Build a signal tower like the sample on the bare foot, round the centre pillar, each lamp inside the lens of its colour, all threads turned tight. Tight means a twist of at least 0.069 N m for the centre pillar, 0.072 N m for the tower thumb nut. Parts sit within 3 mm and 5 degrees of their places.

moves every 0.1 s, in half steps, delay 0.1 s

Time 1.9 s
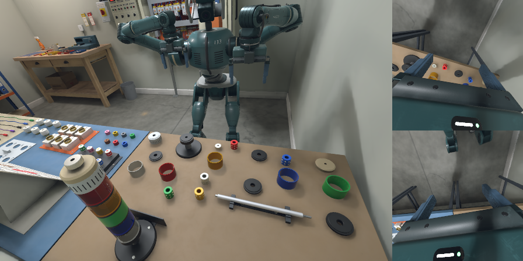C537 R466567484499600499597500476110e403524521 L542569415500600500597500476110e596527466

hold
R500496500 L500496500
R500484500e500484500 L500484500e500484500
R500468500e500468500 L500468500e500468500
R500456500e500458500 L500454500e500458500
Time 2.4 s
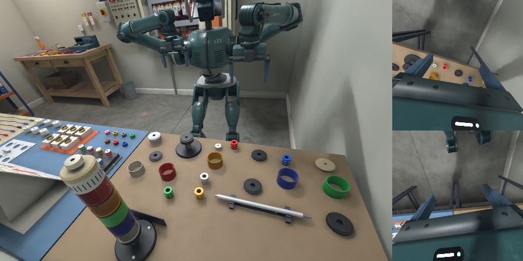C537 R466563483499600499597500476110e403520521 L542566415500600500597500476110e596523466

R500448500e502454500 L500448500e498454500
R500448500e502454500 L500450500e498454500
R500456500e500456500 L500456500e500456500
R500458500e500456500 L500458500e500456500
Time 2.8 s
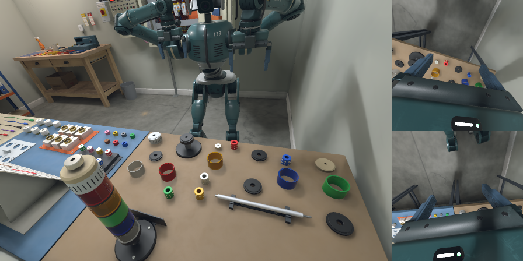C537 R466552484499600499597500476110e403511521 L542555415500600500597500476110e596514466

R500458500e500456500 L500458500e500456500
R500456500e500456500 L500456500e500456500
R500458500e500458500 L500458500e500458500
R500462500e500460500 L500462500e500460500
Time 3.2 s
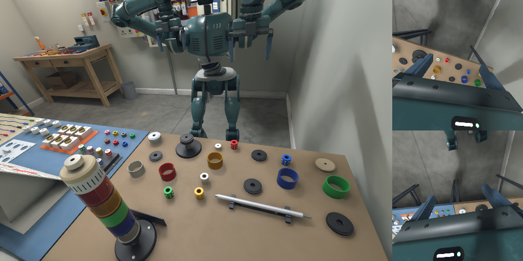C537 R466544484499600499597500476110e403504521 L542547415500600500597500476110e596506466

R500472500e498464500 L500472500e502464500
R500486500e498476498 L500484500e504476499
hold
hold
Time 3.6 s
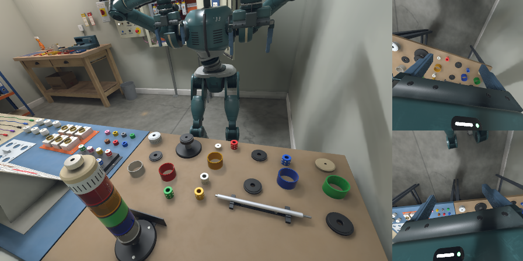C537 R466539484499600499597501476110e402496521 L542542415500600500597500476110e596499466

L500500500
hold
hold
B505500499
B514499496
